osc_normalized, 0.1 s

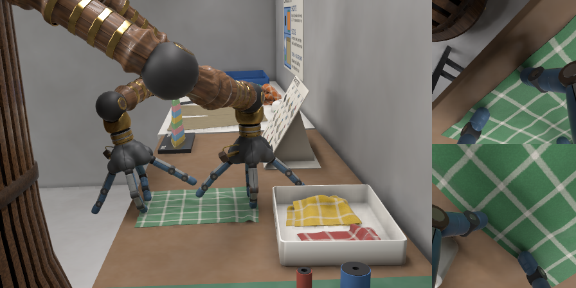R 608 85 20, 0 0 -100, -6 100 0, 64, tips 0 -42 178, 146 0 157, 0 42 178, -146 0 157. L 308 72 20, 25 0 -97, -5 100 -1, 65, tips 0 42 179, 144 0 160, 0 -42 179, -146 0 158. Base. Camera 589 -1220 522, -5 97 -26, 100 5 -4

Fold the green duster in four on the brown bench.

[-0.001, -0.001, -0.009, 0.000, 0.000, 0.000, 0.33, 0.000, 0.000, 0.000, 0.000, 0.000, 0.000, 0.000, 0.000, 0.000, 0.000, 0.000, 0.000, -0.003, 0.001, -0.005, 0.000, 0.000, 0.000, 0.34, 0.000, 0.000, 0.000, 0.000, 0.000, 0.000, 0.000, 0.000, 0.000, 0.000, 0.000, 0.000, 0.000, 0.000, 0.000]
